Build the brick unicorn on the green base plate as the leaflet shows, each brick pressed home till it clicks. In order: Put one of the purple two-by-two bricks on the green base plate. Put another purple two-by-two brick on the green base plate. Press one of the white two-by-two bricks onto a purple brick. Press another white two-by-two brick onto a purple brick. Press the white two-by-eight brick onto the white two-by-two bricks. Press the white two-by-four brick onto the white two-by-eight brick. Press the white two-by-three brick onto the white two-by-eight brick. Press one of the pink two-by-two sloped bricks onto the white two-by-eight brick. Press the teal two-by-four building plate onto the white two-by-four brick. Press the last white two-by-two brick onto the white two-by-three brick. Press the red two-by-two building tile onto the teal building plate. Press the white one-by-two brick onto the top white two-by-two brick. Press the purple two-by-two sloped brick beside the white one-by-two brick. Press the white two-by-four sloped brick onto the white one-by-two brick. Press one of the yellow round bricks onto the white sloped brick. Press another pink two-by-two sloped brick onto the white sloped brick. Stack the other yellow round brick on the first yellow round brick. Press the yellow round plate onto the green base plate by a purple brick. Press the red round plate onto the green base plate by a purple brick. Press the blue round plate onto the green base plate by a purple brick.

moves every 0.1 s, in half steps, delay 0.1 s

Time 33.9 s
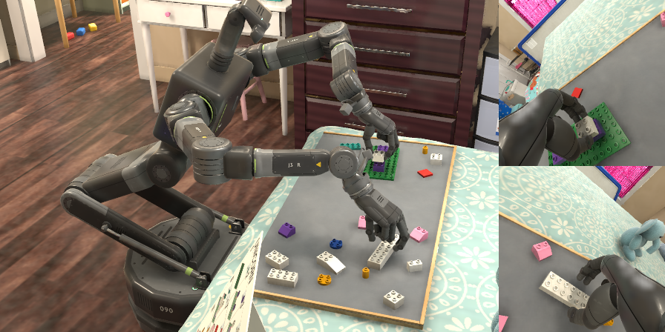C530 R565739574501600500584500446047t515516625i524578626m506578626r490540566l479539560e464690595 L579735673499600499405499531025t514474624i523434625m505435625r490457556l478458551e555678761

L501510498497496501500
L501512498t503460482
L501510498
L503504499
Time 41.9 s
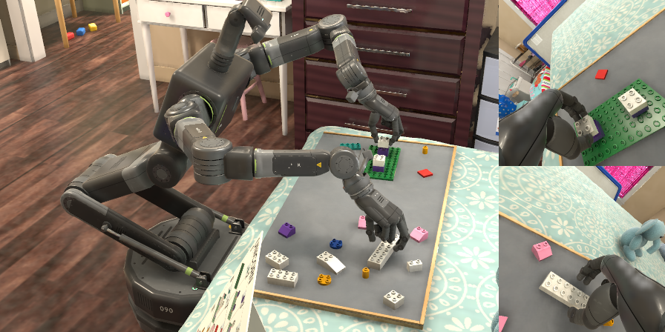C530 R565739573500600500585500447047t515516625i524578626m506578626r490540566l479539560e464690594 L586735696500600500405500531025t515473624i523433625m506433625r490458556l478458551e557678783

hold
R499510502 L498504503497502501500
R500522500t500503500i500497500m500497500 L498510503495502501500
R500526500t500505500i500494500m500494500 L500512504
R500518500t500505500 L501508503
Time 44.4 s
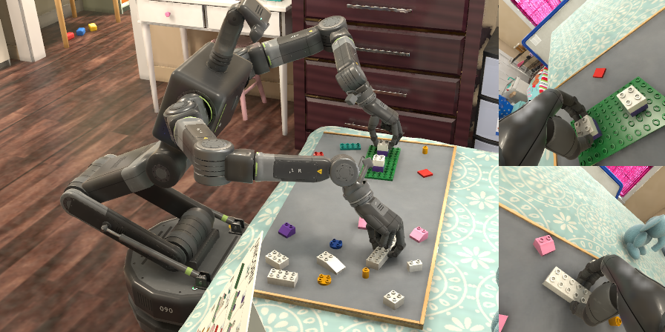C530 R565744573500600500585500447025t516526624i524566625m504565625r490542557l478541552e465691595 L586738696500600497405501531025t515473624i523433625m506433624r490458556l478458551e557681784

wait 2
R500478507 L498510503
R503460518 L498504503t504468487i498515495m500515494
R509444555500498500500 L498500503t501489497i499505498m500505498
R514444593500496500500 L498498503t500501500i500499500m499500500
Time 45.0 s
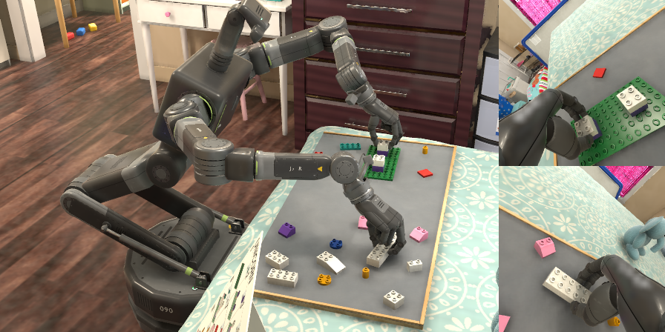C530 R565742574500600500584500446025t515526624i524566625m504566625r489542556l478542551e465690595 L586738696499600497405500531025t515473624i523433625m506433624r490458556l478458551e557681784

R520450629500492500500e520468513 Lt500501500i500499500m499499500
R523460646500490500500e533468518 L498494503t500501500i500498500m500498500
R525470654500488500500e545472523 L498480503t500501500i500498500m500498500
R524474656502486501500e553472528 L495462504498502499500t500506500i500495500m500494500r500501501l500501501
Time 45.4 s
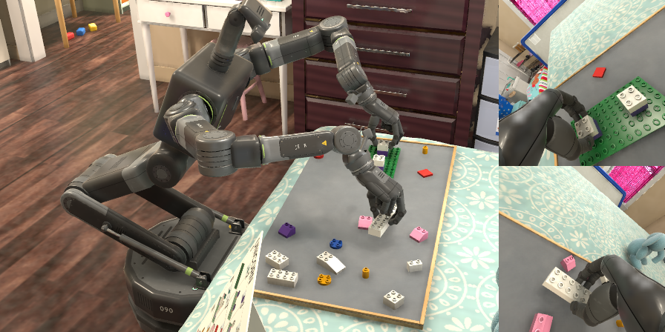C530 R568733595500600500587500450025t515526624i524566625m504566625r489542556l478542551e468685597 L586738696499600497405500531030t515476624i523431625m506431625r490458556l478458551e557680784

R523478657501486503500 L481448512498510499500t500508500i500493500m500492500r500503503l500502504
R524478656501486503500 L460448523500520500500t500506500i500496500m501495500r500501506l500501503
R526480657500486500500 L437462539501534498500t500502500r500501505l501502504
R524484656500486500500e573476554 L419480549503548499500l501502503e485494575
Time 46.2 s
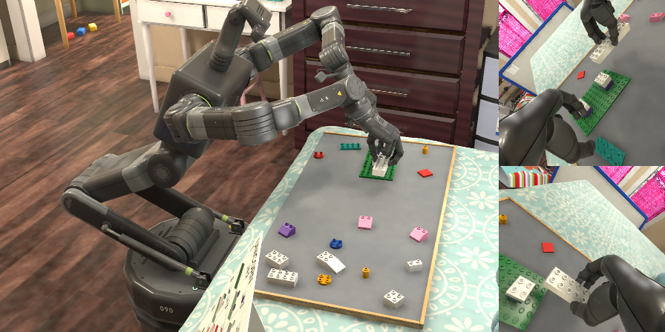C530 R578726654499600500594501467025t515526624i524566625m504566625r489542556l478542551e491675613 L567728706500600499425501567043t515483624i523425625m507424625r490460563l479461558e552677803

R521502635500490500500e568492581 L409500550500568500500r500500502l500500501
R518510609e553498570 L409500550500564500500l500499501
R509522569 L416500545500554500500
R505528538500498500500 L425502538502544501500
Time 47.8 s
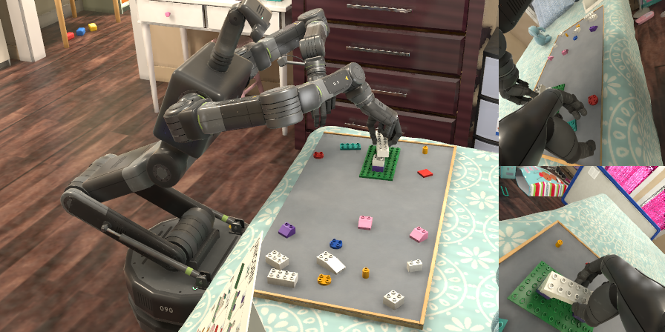C530 R583730684498600499596501473025t512526624i525564625m509567625r490543556l478542551e506675631 L538729723500600500483500598043t515483624i523425625m507424625r490460566l479461560e543684824

hold
hold
R496502500499518497500
R493508500496534495500t509542481
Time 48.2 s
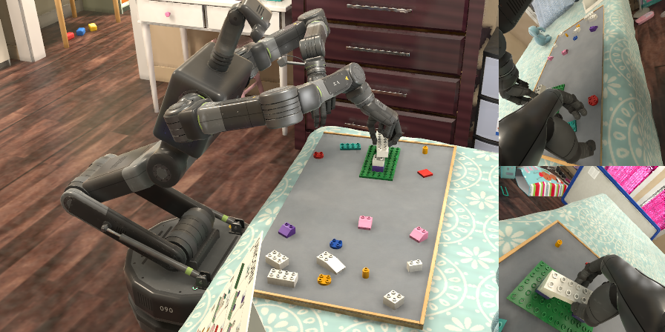C530 R583730684498600499596501473025t513526624i525564625m509566625r490543556l478542551e506675631 L538729722500600500483500598043t515483624i523425625m507424625r490460566l479461560e544684824

R495510501495530497500
R497508501
R500504496
R501502494
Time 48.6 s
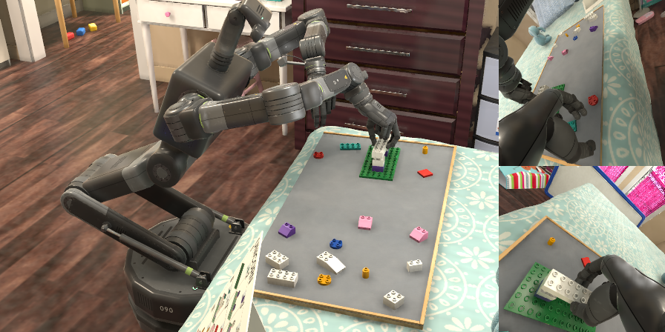C530 R582732684500600497591499458025t515525624i525565625m508566625r490543556l478542551e508674635 L538729723500600500483500598043t515483624i523425625m507424625r490460566l479461560e544684824

R501502498
R499502502
R495502504
R493502503
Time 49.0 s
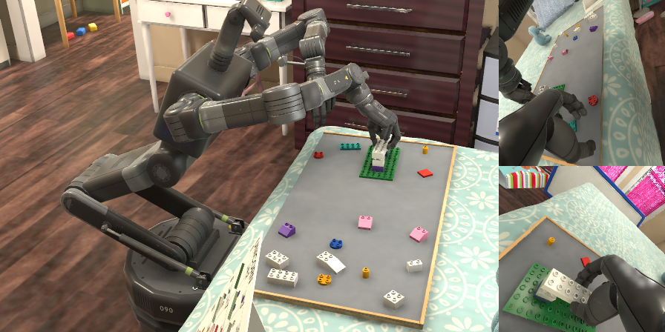C530 R583732684500600497591499458025t515525624i524565625m508566625r490543556l478542551e509675635 L538729722500600500483500598043t515483624i523425625m507424625r490460566l479461560e544684824

R491502499t508542480
R491502495
R495502492
R500504493
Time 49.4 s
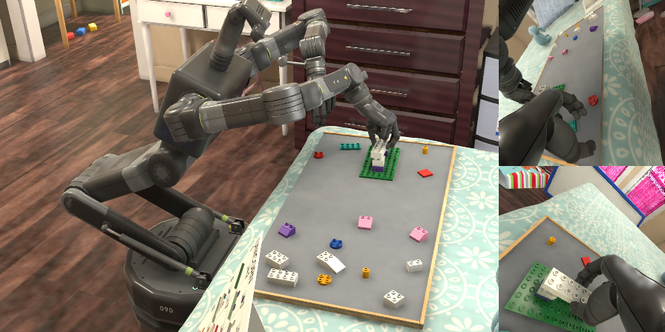C530 R582732684500600497591499458025t516525624i525565625m508566625r490543556l478542551e508674635 L538729722500600500483500598043t515483624i523425625m507424625r490460566l479461560e544684824

R501504498
R500508500
R499514502
R499522502e503506502
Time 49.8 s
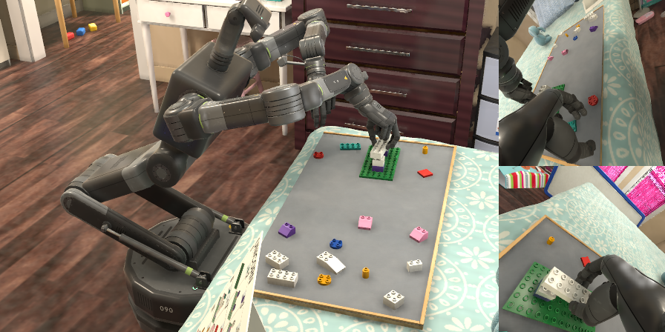C530 R582732684500600497591499458025t517525624i524565625m508565625r490543556l478542551e508675635 L538729722500600500483500598043t515483624i523425625m507424625r490460566l479461560e544684824

R499528502 Le500498500
R497532501t503542481i496479492
R497534501
hold
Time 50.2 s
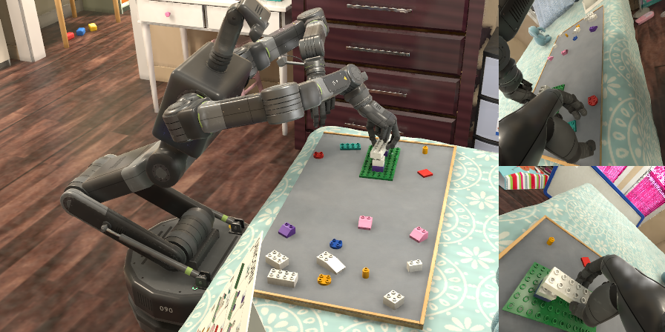C530 R582733684501600497591498458025t516525624i524565625m508565624r490543556l478542551e508674635 L537728722500600500483500598043t515483624i523425625m507424625r490460566l479461560e544684824

hold
hold
hold
R496516500
R496504500
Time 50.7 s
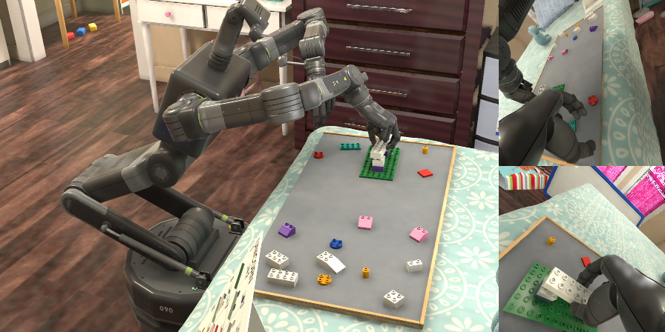C530 R582733684501600497591498458025t515524624i522564625m508564624r490543556l478542551e509675635 L537729722500600500483500598043t515483624i523425625m507424625r490460566l479461560e544684824

R496500500
R496498500
R496498500
hold
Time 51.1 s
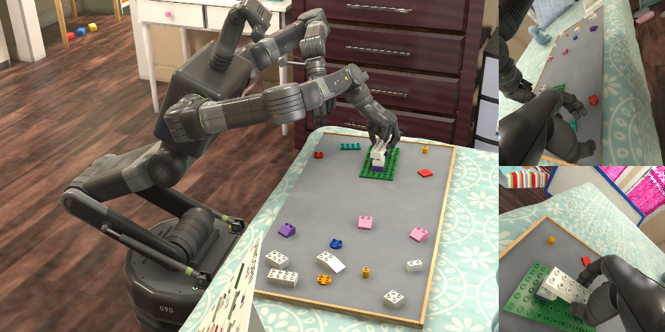C530 R582733684500600497591499458025t515525624i522565625m508565624r490543556l478542551e508674635 L538729722500600500483500598043t515483624i523425625m507424625r490460566l479461560e544684824

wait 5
R498500499
hold
hold
R498502499500488500500
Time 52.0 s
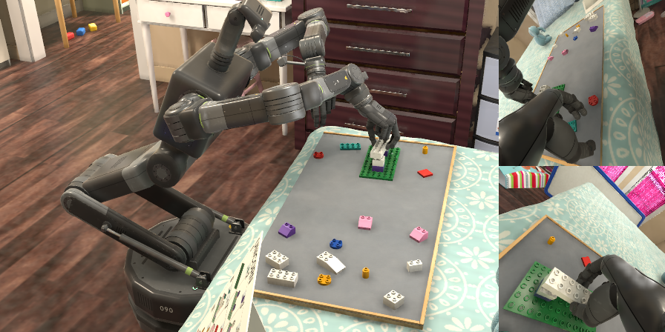C530 R582733684500600497591499458025t515525624i522565625m508565624r490543556l478542551e508674635 L538728722500600500483500598043t515483624i523425625m507424625r490460566l479461560e544684824

R499504497498478499500
R500504496499480497500
R500504496
R501504498500496500500
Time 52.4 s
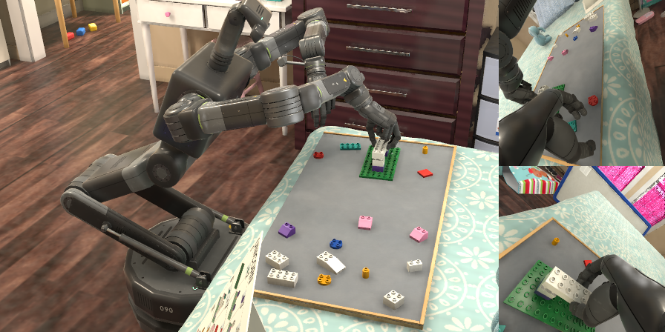C530 R582733684501600497595498467025t516525624i522565625m508565624r490543556l478542551e507675633 L538728722500600500483500598043t515483624i523425625m507424625r490460566l479461560e544684824

R501504503
R498504503
R494504506
R491504504
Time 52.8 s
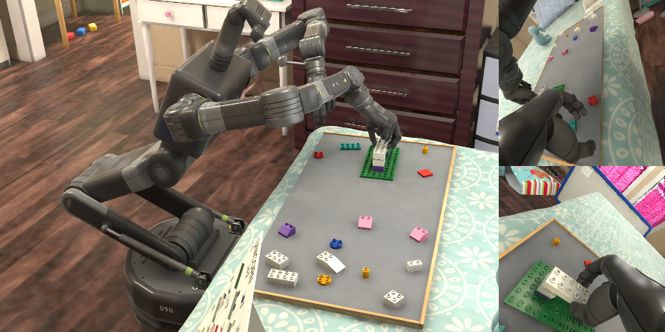C530 R583733684501600497595498468025t516525624i522565625m508565624r490543556l478542551e507675632 L538729722500600500483500598043t515483624i523425625m507424625r490460566l479461560e544684824

R490504501
R491504495
R495504492
R498504492
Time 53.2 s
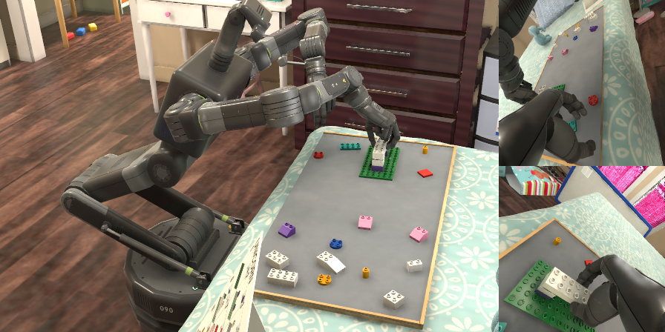C530 R582733684501600497595498469025t515525624i523565625m508565624r490543556l478542551e507675632 L538729723500600500483500598043t515483624i523425625m507424625r490460566l479461560e544684824

R501504494
R502506497
R499508502
R499516502
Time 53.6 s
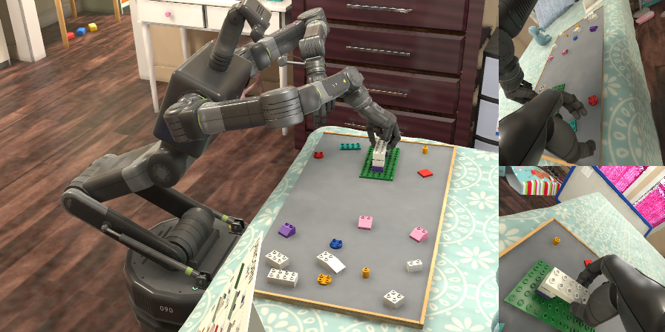C530 R582733684501600497595498469025t515524624i522564625m508565624r490543556l478542551e507675632 L538728722500600500483500598043t515483624i523425625m507424625r490460566l479461560e544684824

R499524502
R497532501e507510504
R497536501
R497532501
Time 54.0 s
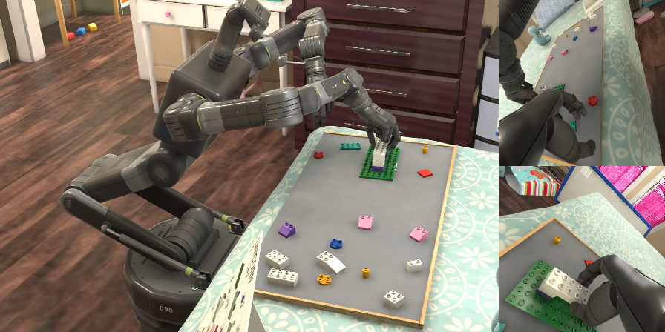C530 R582734684502600497595497468025t515524624i522564625m508564624r490543556l478542551e507676632 L537729722500600500483500598043t515483624i523425625m507424625r490460566l479461560e544684824

R497532501
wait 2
R497518501
R497508501t504533488i499484495m498486495
R497502501t501512498i500495499m499495499
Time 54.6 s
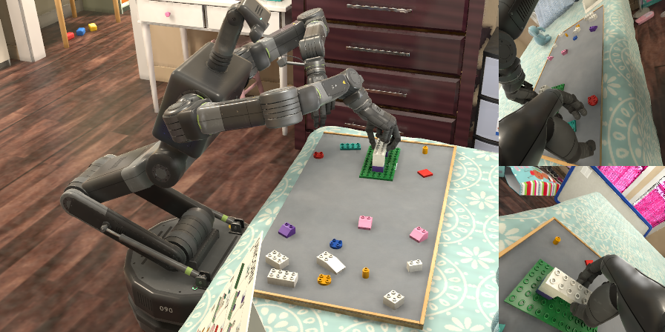C530 R582734684502600497595497468025t514524624i522564625m508564624r490543556l478542551e507676632 L538729722500600500483500598043t515483624i523425625m507424625r490460566l479461560e544684824

R497500501t500499500i500501500m501500500
Rm501501500
R495498501500500500500t500499500i499502500m501502500
R494480499t500499500i500502500m500502500
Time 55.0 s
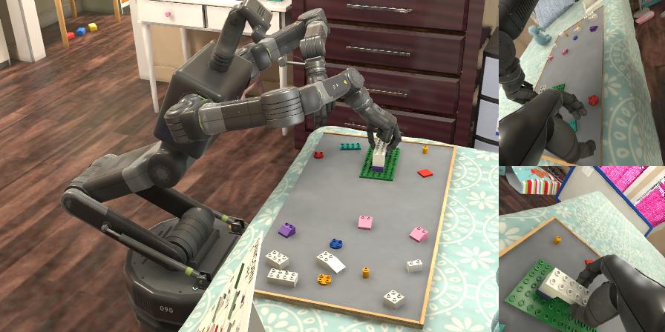C530 R583734684501600497595498468029t514521624i523565625m508566624r490543556l478542551e507676632 L538729722500600500483500598043t515483624i523425625m507424625r490460566l479461560e544684824

R489460491500502500500t500496499i500505500m500505500
R477450465500506500500t501493499i500511500m499511500r500500503l500499501
R458454434500514500500t501494500i501510500r500498506l501498505e457474455
R440468402502522501500t501497501m498506501r500499504l500499504e439480435
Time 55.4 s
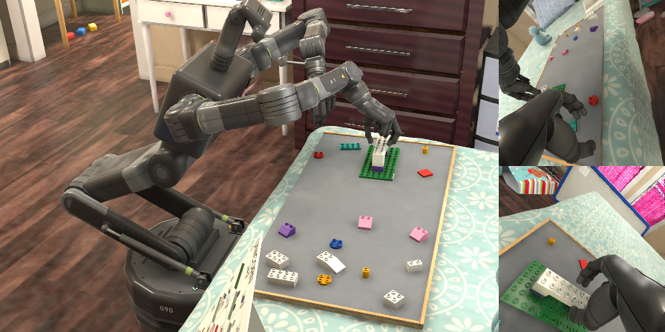C530 R580728680501600496594498466043t515516624i522574625m508574624r490543558l478541552e505673630 L538728723500600500483500598043t515483624i523425625m507424625r490460566l479461560e544684824

R427480385502530501500t500500501r500498505l500500504e428488426
R421492377502536501500r500499504l501499504e423500423
R422498375500540500500t500501500r500498503e422504429
R424500376500542500500r500500502l501499503e421504438
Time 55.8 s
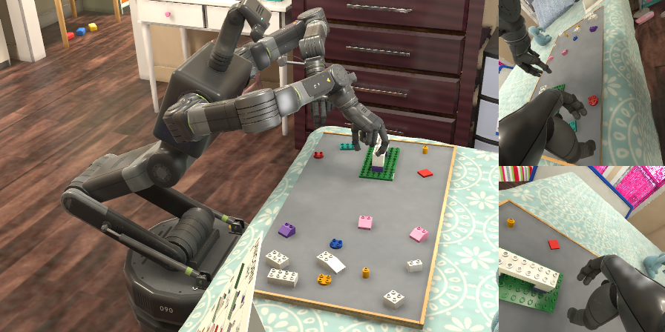C530 R567724659500600498585498448048t515515625i523578625m506578625r490541564l478539558e492670617 L537729722500600500483500598043t515483624i523425625m507424625r490460566l479461560e543684824

R422498378502544501500r500500502e421506445
R421500377501548503500e423510450
R422498378502550501500
R424502379500550500500
